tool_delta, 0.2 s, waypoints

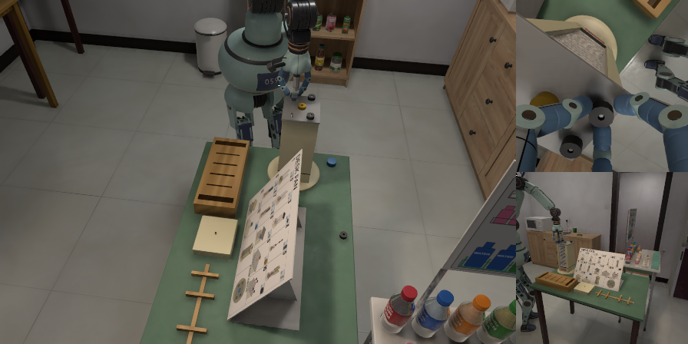R 132 727 1061, 1 100 -2, 2 2 100, 24, tips 0 -19 146, 18 11 147, -17 10 147. Base. Camera 1041, 2 72 70, 100 -3 0

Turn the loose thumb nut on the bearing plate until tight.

R500500500500500505496t500503500i497498500m500500500 B500500500
